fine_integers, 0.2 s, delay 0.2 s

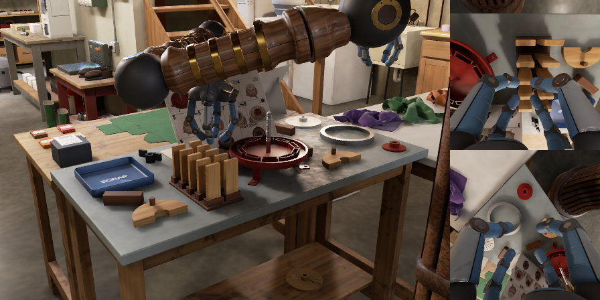R 497 -419 327, 0 0 -100, 0 100 0, 70, tips 0 -45 179, 44 0 179, 0 44 179, -44 0 179. L 588 235 173, 0 1 -100, -65 76 1, 38, tips 0 28 179, 29 0 179, 0 -29 179, -29 0 179. Camera -432 1005 605, 73 -58 -35, -63 -78 -1
49675,-41898,32710,-18,31396,33,6969,0,-4494,17870,4436,2,17861,0,4435,17860,-4436,2,17862,58842,23477,17293,-10800,29420,162,3763,0,2846,17883,2898,-1,17894,0,-2877,17882,-2867,0,17878

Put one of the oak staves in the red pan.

49655,-41819,32754,-15,31396,17,6993,0,-4517,17878,4428,2,17931,0,4428,17930,-4429,2,17932,58776,23486,15290,-10779,29500,-16,3737,0,2841,17884,2920,0,17850,0,-2877,17848,-2870,0,17845
